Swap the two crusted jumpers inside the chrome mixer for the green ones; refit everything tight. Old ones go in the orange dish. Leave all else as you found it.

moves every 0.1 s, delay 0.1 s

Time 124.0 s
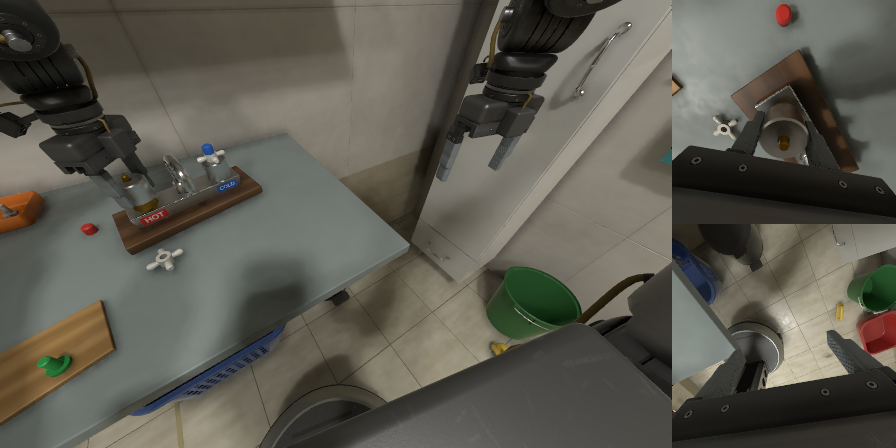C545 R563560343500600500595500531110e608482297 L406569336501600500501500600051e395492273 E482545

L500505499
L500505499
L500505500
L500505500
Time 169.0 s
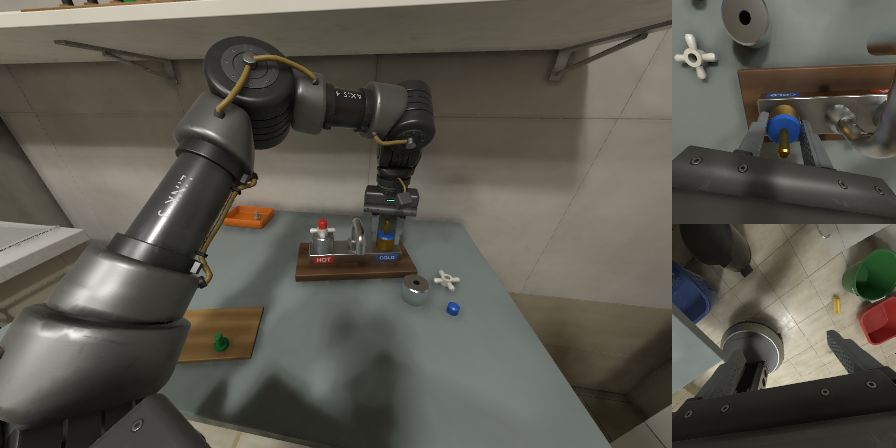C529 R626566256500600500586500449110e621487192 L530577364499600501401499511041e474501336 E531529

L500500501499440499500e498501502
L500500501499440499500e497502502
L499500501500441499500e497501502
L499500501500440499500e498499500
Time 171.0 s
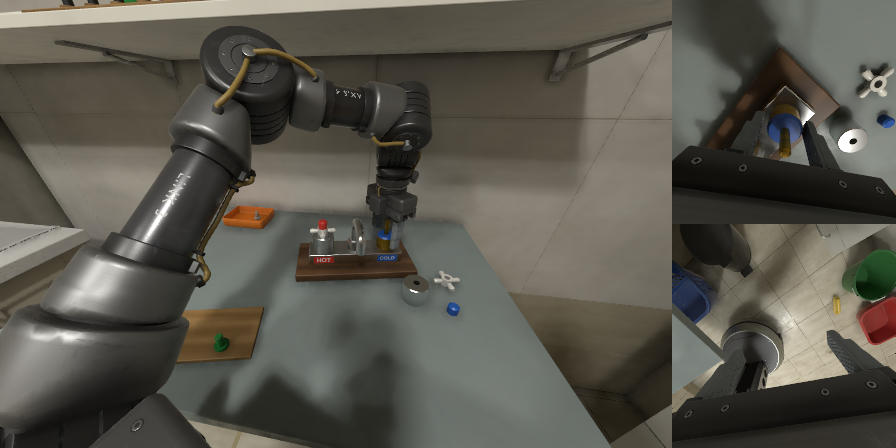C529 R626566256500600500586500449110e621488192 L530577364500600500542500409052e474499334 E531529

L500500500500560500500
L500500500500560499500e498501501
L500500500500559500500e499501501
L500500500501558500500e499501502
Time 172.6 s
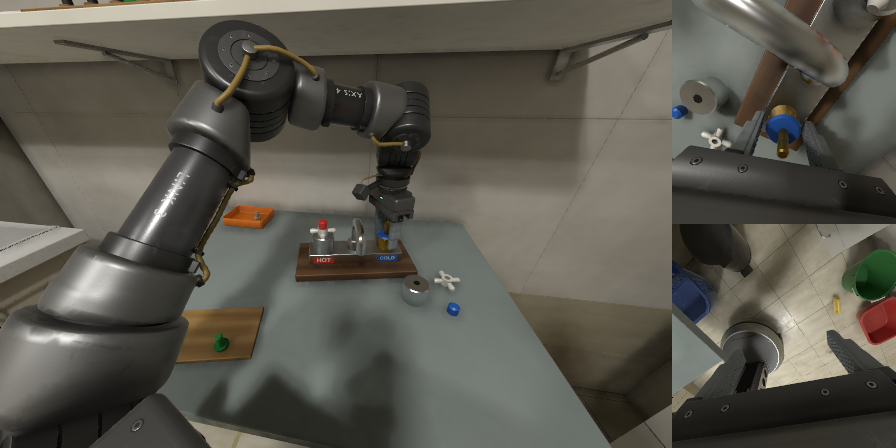C529 R626566256500600500586500449110e621488192 L530577364500600499487501599052e474498333 E531529

L500499500501559500500e500500500
L500500500500560500500e500501500
L500500500500559500500e500500500
L500500500500556500500
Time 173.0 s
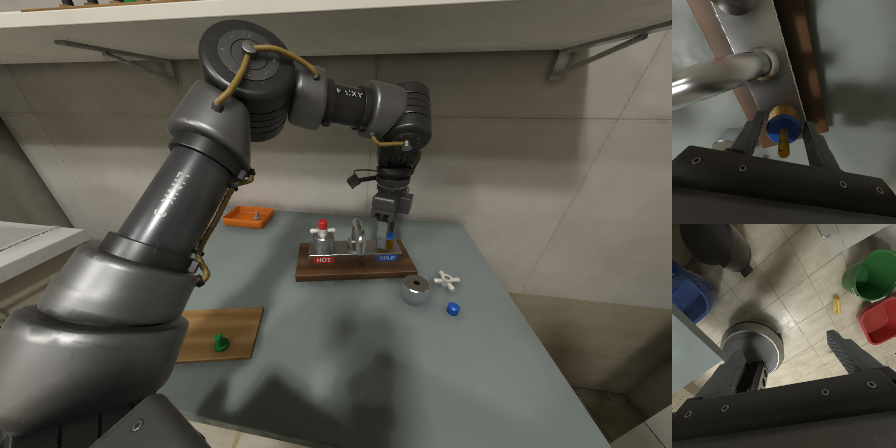C529 R626566256500600500586500449110e621488192 L531577364500600500556500583052e474498333 E531529

L500500500500537500500
L499500500500515500500
hold
L500499500500500500475
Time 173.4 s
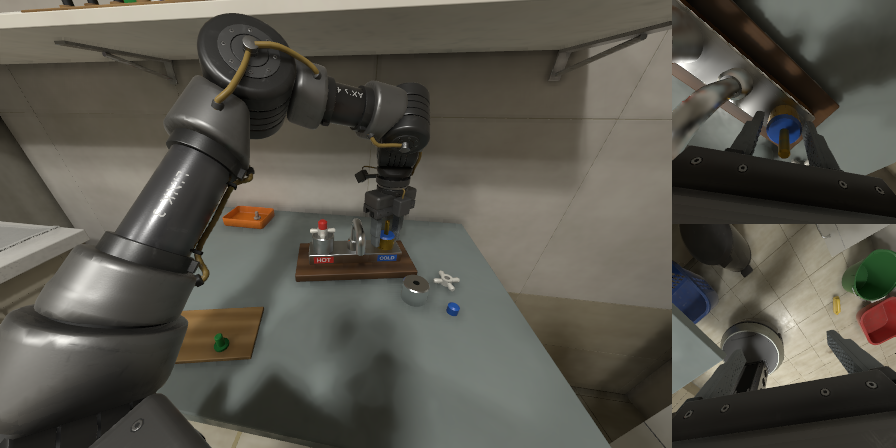C529 R626566256500600500586500449110e621488192 L530577365500600500586500552052e474497332 E531529

hold
hold
hold
hold
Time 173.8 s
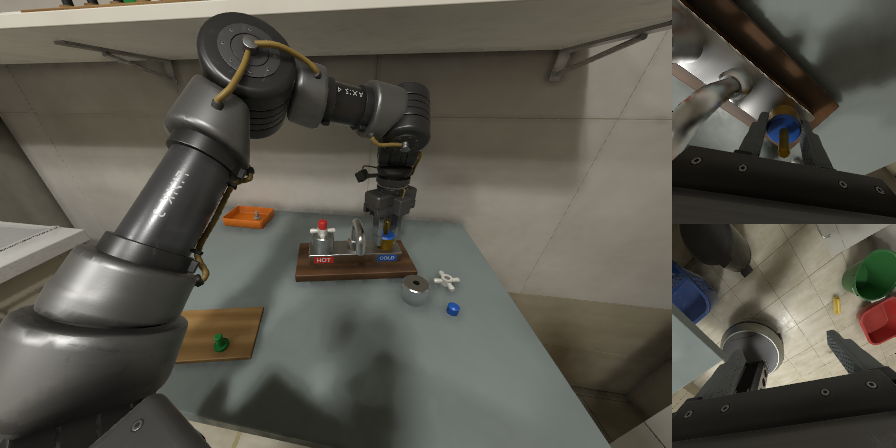C529 R626566256500600500586500449110e621488192 L530577364500600500586500552041e474497332 E531529

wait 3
L500500500500476500500
L500500500500453500500
L500500500500442500500
L500500500500441500500
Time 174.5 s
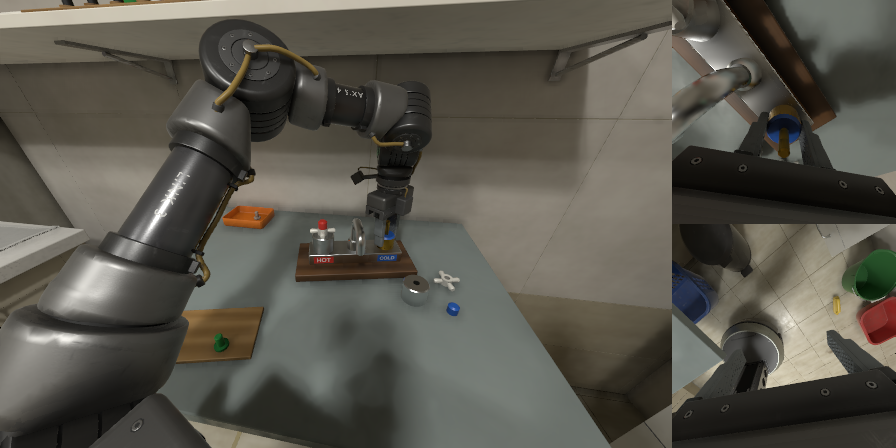C529 R626566256500600500586500449110e621488192 L531576364500600500565500576041e474498334 E531529

L500500500500441500500e499506505
L500500500499441500500e499501501
L500500500499441500500e499498498
L500500500499441500500e499500500
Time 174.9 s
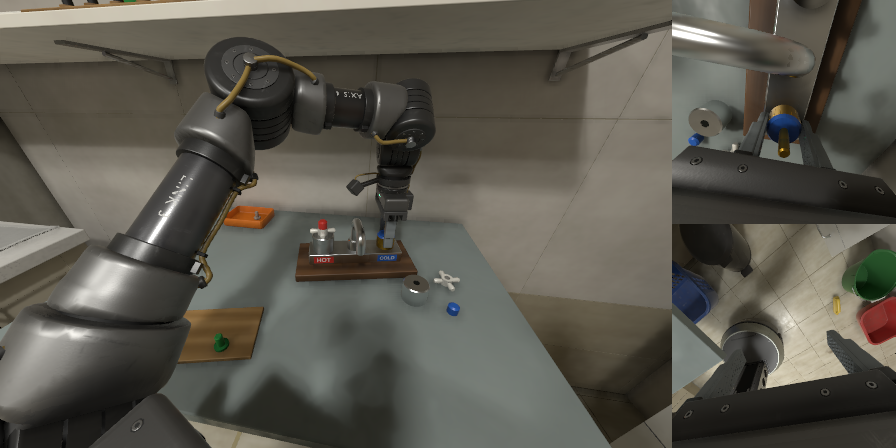C529 R626566256500600500586500449110e621488192 L531576364500600500488500599041e474501336 E531529

L500500500499440500500e499501501
L500500500499441500500e499501501
L500500500499441500500e499501500
L500500500499440499500e498500500
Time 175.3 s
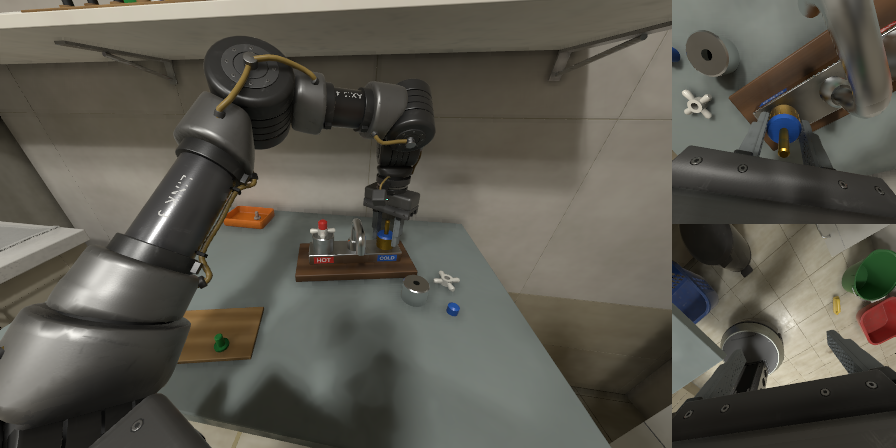C529 R626566256500600500586500449110e621488192 L531576364500600500419500559041e474501336 E531529

L500500500499440499500e498500501
L500500500499441499500e498501502
L500500500499441499500e498501502
L500500501500440499500e498500501
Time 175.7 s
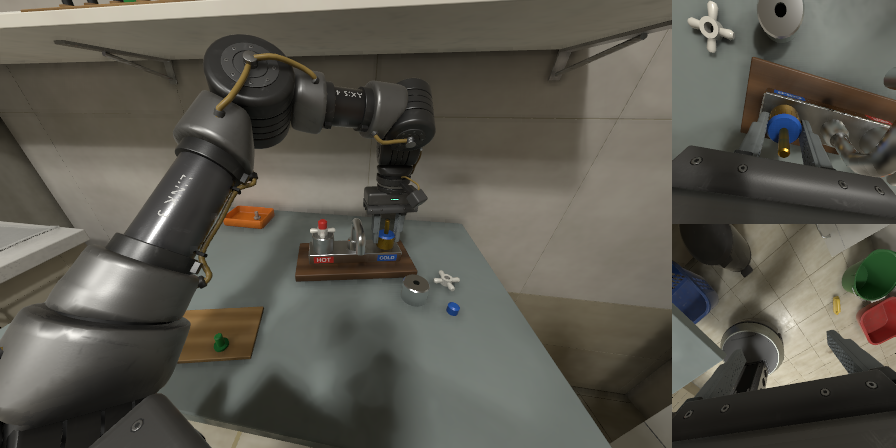C529 R626566256500600500586500449110e621488192 L531576364500600500402500479041e474501335 E531529

L499500501500440499500e498501502
L499500501500441499500e498500501
L499500500500441499500e498501502
L499500500500440499500e498500502
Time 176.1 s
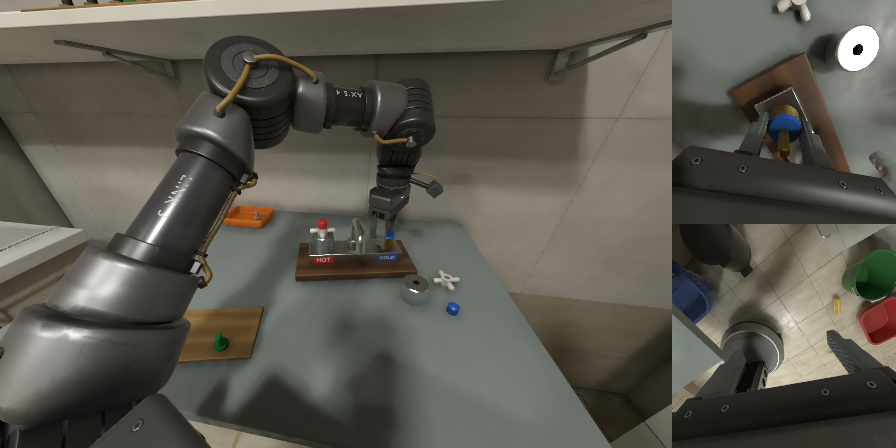C529 R626566256500600500586500449110e621488192 L530576364500600500459500409041e474501336 E531529

L499500500500440499500e499499501
L499501500500440500500e499500500
L499501500500441500500e499500501
L499501500500440500500e499500501
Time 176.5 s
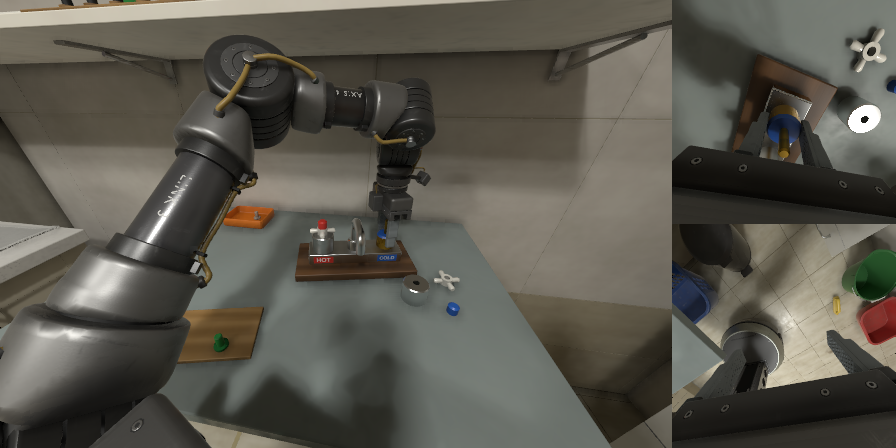C529 R626566256500600500586500449110e621488192 L531576364500600500530500405041e474501336 E531529

L499501500500440500500e499502502
L499501500500445500500
L499501500500464500500
L499501500500489500511
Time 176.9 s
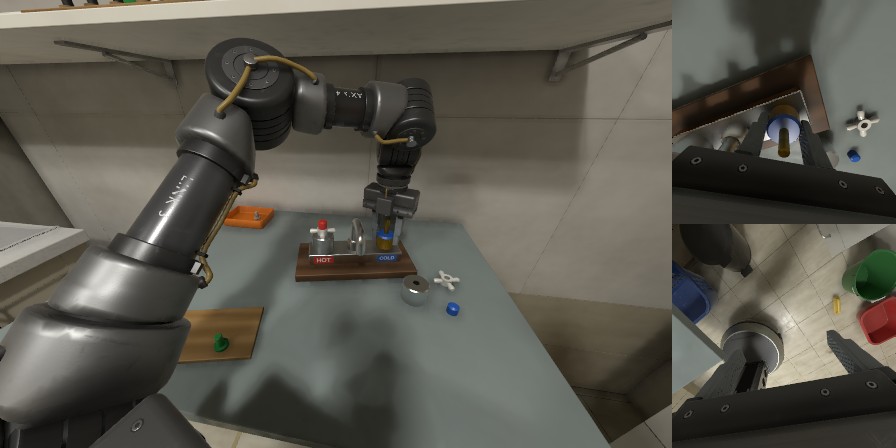C529 R626566256500600500586500449110e621488192 L531576365500600500590501457041e474502336 E531529

L499501500500520500500e499495496
L499501500500545500500
L500500500500558499500
L501499500500560499500
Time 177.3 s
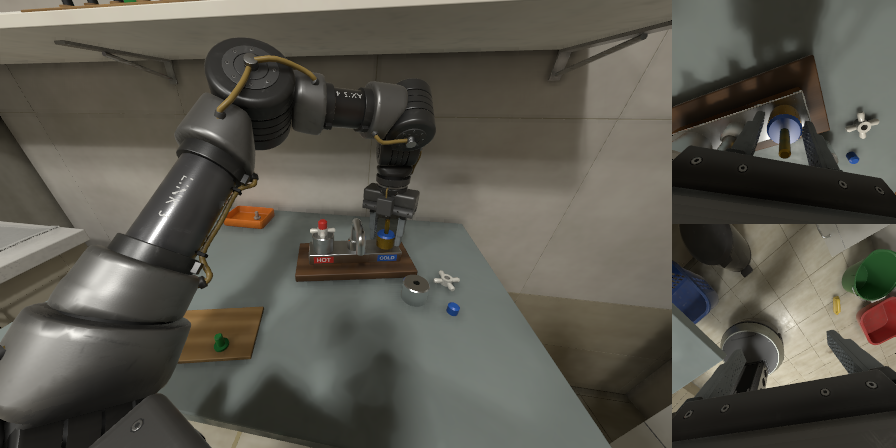C529 R626566256500600500586500449110e621488192 L530576365499600500582501443052e474501336 E531529

L500500500500559500500
L500500500501560500500e501496496
L500500499501560500500
L500500500500560500500e499500500
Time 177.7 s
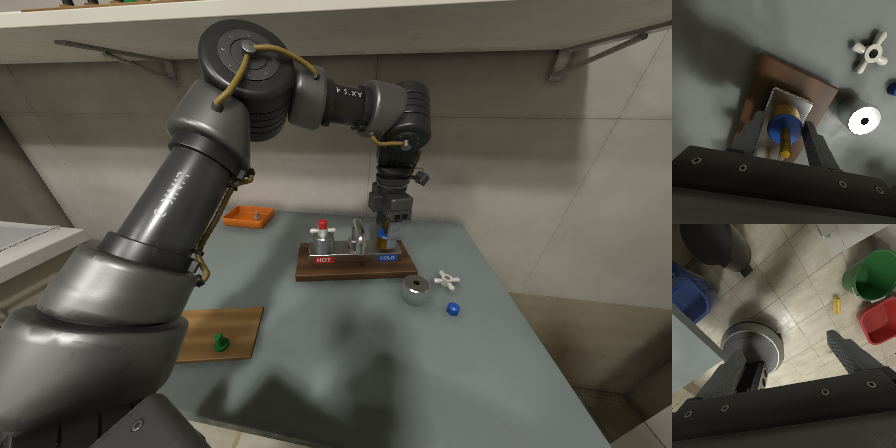C529 R626566256500600500586500449110e621488192 L531576365500600500512500401052e474498333 E531529

L499499500500559500500e500502502
L500500500500559500500e499502502
L500500500501559500500e500500500
L500500500501559500500e500500500
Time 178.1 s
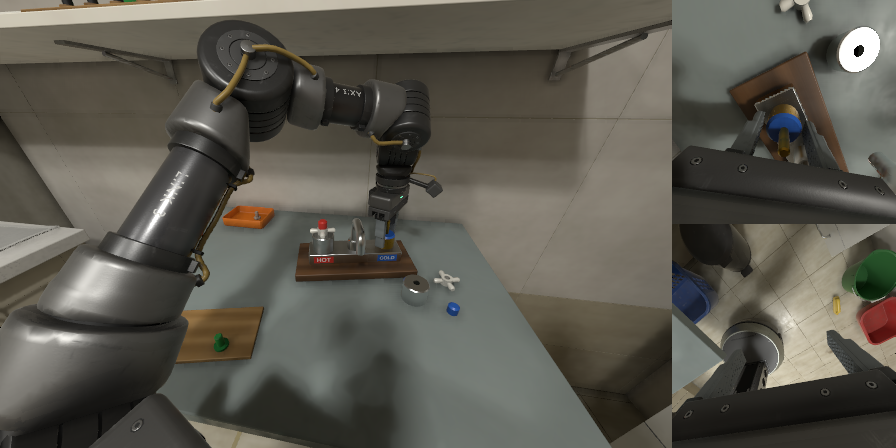C529 R626566256500600500586500449110e621488192 L530576364500600500435500424052e474498333 E531529

L500499500500560500500e500500500
L500500500500560500500e500500500
L500500500500559500500e500500500
L500500500500560500500
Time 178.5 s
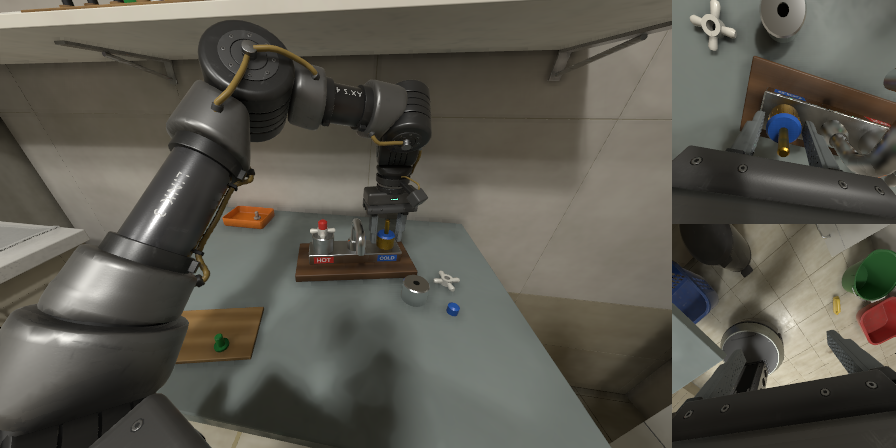C529 R626566256500600500586500449110e621488192 L531576364500600500400500497052e474498333 E531529

L500500500500559500500e500500499
L500500500501559500500e499502502
L500500500500560499500
L499500500500560500500e499499499
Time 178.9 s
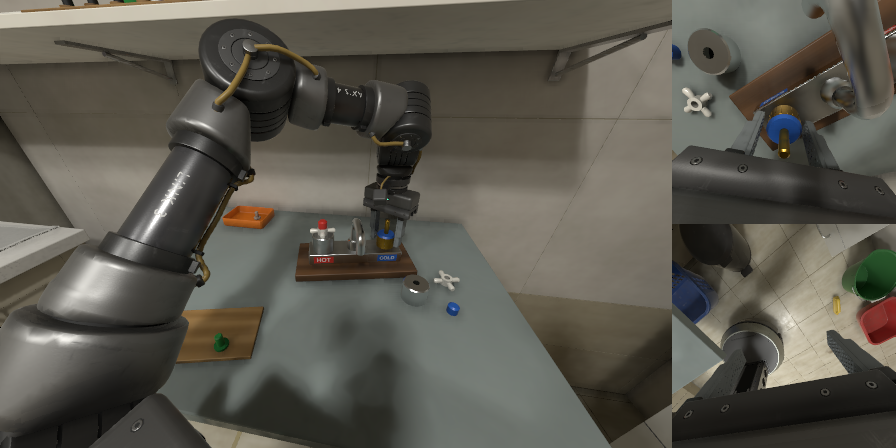C529 R626566256500600500586500449110e621488192 L531576364500600500431500572052e474498333 E531529

L499500500500559500500e500501501
L500499500500559500500e500503502
L500500500500559500500
L500500500500559500500e500500499
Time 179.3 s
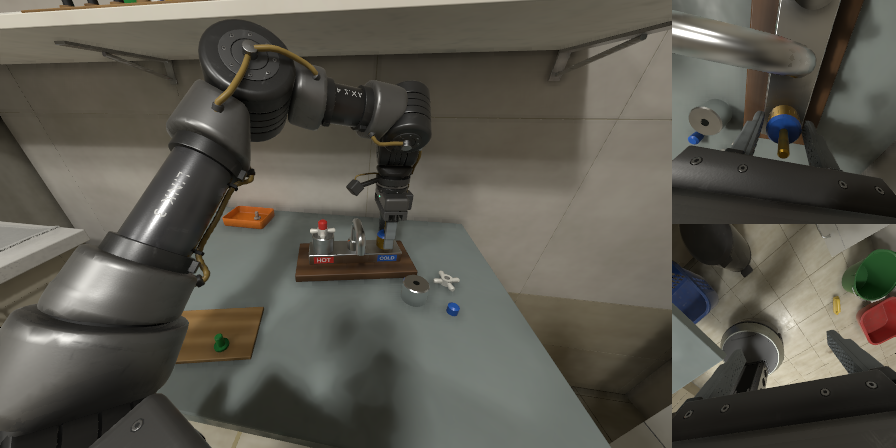C529 R626566256500600500586500449110e621488192 L530576364500600500508500600052e474498333 E531529

L500499500501560500500e499501501
L500500500500555499500
L500501500500536500500
L500500500500515500500
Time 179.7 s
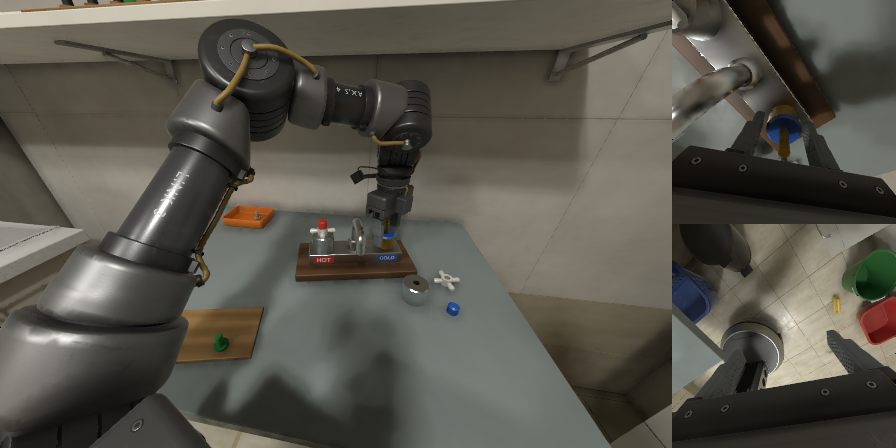C529 R626566256500600500586500449110e621488192 L531576364500600500578500563052e474498333 E531529

hold
L499499500500500500476
L499500500
hold
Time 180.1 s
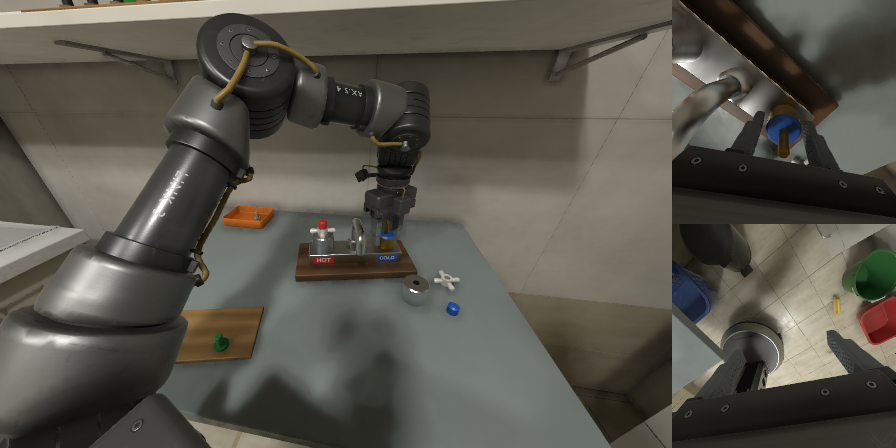C529 R626566256500600500586500449110e621488192 L531576364500600500586500552052e474497332 E531529

hold
hold
hold
L500500500500476500500
L500500500500453500500
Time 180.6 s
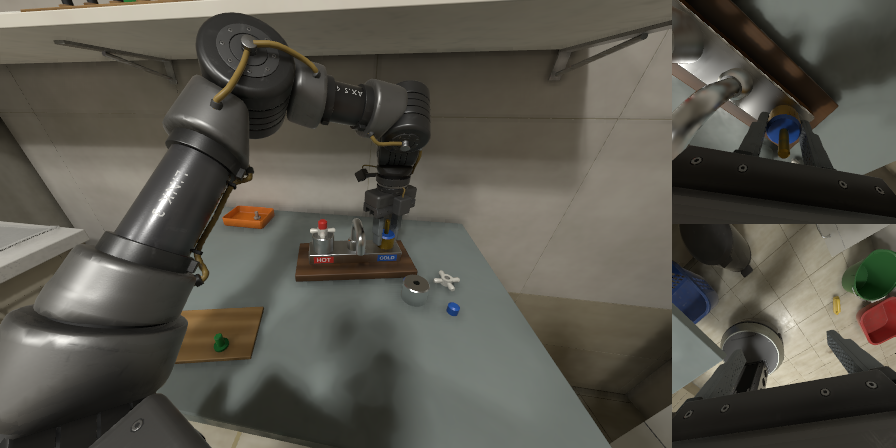C529 R626566256500600500586500449110e621488192 L530576365500600500586500552041e474497332 E531529

L500500500499442500500
L500500500499441500500e500508507
L500500500499440500500e500503503
L500500500499441500500e500502501
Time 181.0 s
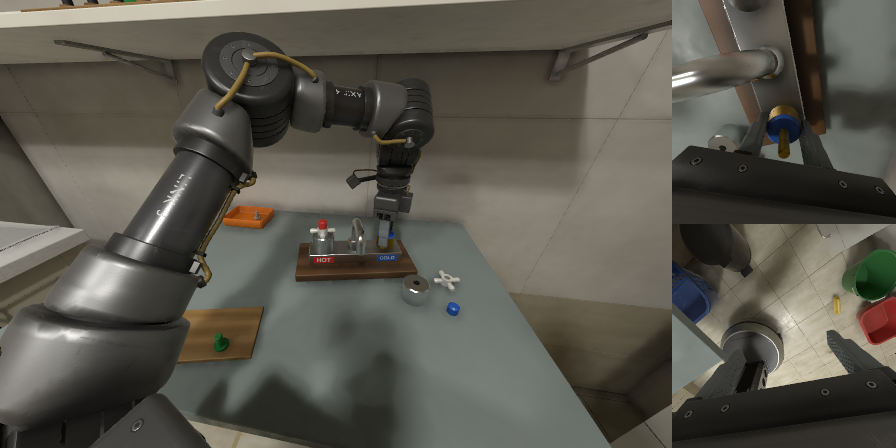C529 R626566256500600500586500449110e621488192 L530576364500600500530500596041e474500335 E531529

L500500500499441500500e500500500
L500500500499441500500e500499499
L500500500499440500500
L500500500499440500500e499501501
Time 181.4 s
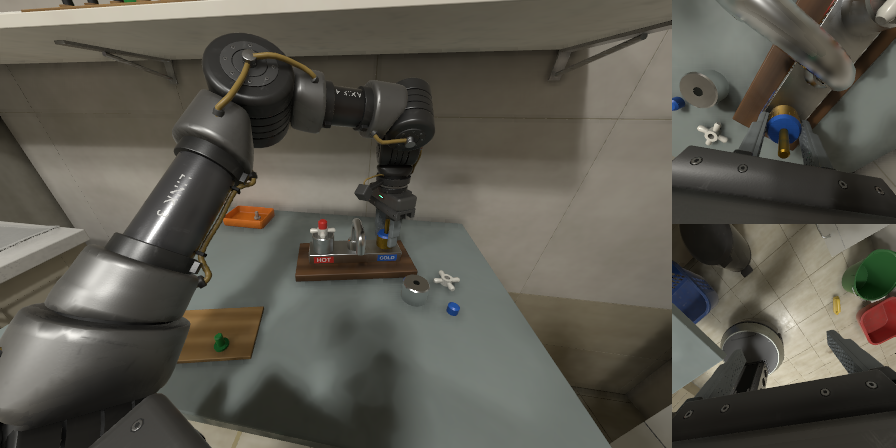C529 R626566256500600500586500449110e621488192 L530576364500600500450499586041e474500335 E531529

L500500500499440499500e499500501
L500500501499441499500e498500500
L500500501499441499500e498500500
L500500501499441499500e498500501
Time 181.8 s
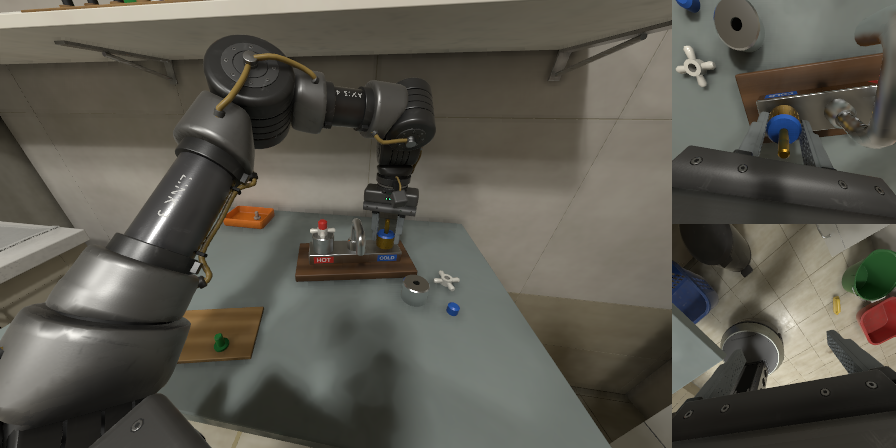C529 R626566256500600500586500449110e621488192 L530576364499600500402499520041e474501335 E531529

L500500501500440499500e498500502
L500500501500441499500e498501502
L499500501500440499500e498500501
L499500501500441500500e498500500
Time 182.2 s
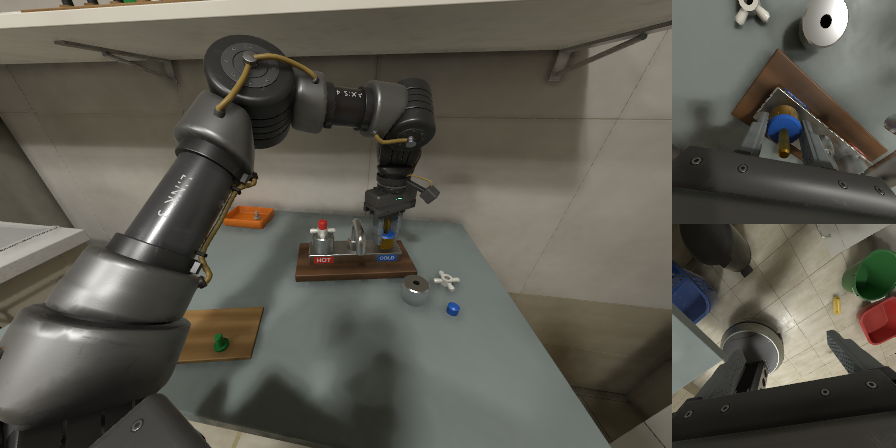C529 R626566256500600500586500449110e621488192 L531576364500600500419500441041e474501335 E531529

L499500501500441500500e498499500
L499500501500441500500e498501502
L499500500500440500500e499500501
L499500500500441500500e499499499
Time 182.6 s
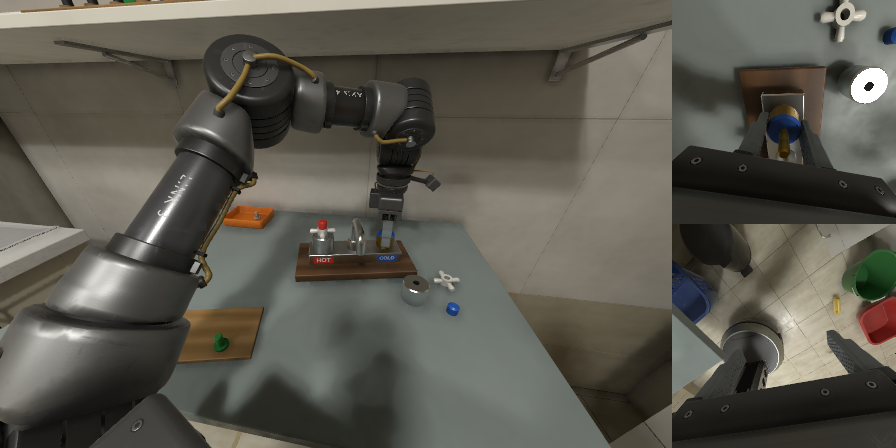C529 R626566256500600500586500449110e621488192 L531576364500600500489500401041e474501336 E531529

L499500500500441500500e499500499
L499500500500440500500e499500500
L499500500500441500500e499502502
L499500500500445500500
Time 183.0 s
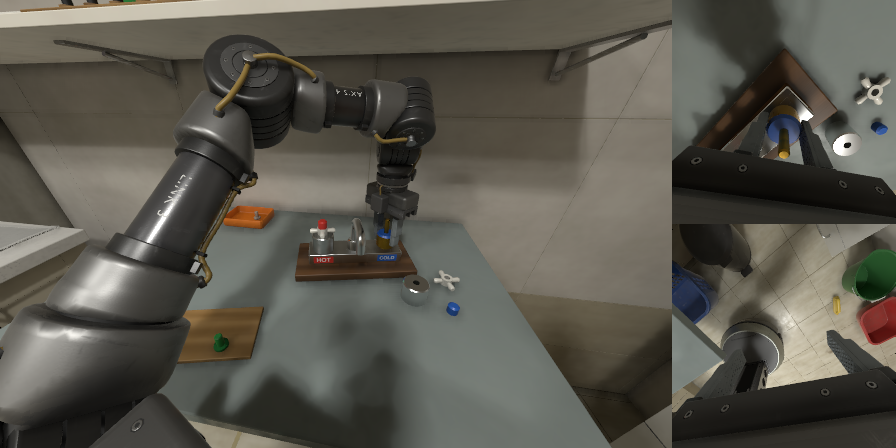C529 R626566256500600500586500449110e621488192 L531576364500600500567500426041e474501335 E531529

L499500500500464500500
L499501500500489500511
L499501500500520500500
L500500500500545500500e499491492
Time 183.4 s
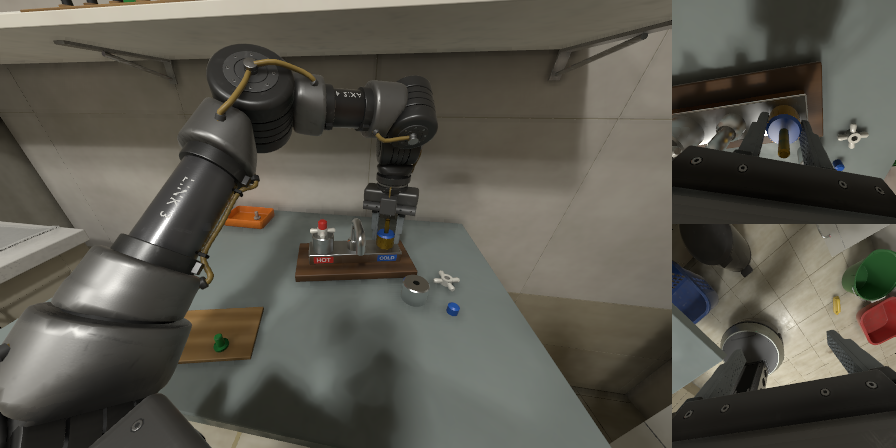C529 R626566256500600500586500449110e621488192 L530576365500600501595501468045e474502337 E531529

L500499500500558500500
L500499499500559500500
L500500499500559500500
L500500500500559500500e500495496
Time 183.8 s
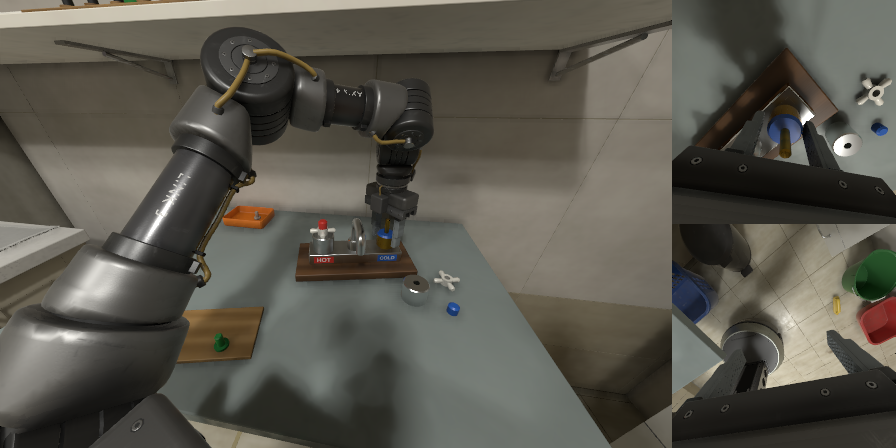C529 R626566256500600500586500449110e621488192 L530576364500600500542500409052e474498333 E531529

L500500500500560500500e499499499
L500500500500560499500e499502502
L500500500500560499500
L500500500501560500500e500499499
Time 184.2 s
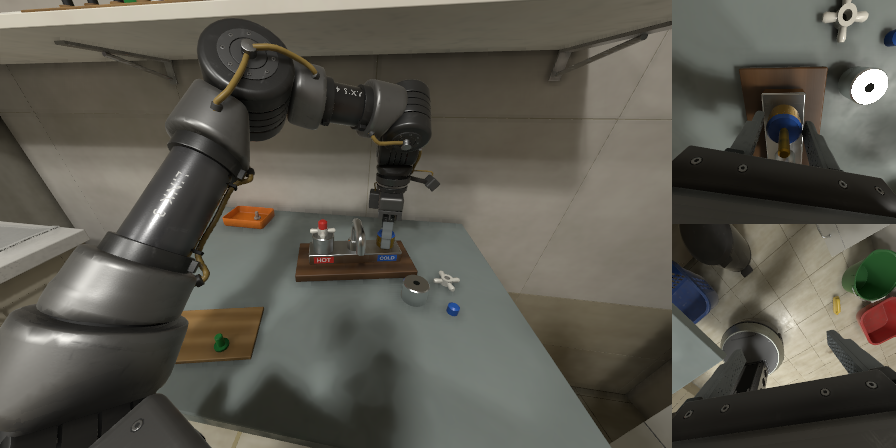C529 R626566256500600500586500449110e621488192 L530576364500600500471500404052e474498333 E531529

L500499500501559500500e501501501
L500499500500559500500e500503503
L500500500500559500500
L500500500501559500500e500499499
